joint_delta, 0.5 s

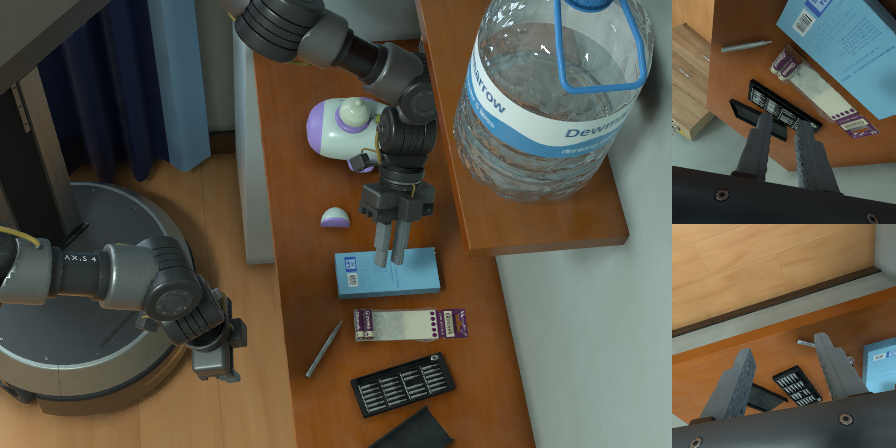R joints 103 21 -121 82 -50 13 113, 636 -161 157, 14 21 -97, -67 74 7, 54. L joints 93 -16 128 59 69 -18 -160, 712 131 123, 35 -56 -75, 45 80 -38, 22. Torso joints 887. Camera 1043 -600 1691, -24 41 -88, 79 61 7

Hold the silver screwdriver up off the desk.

R397359446251675624173500 L357581393161428284531500
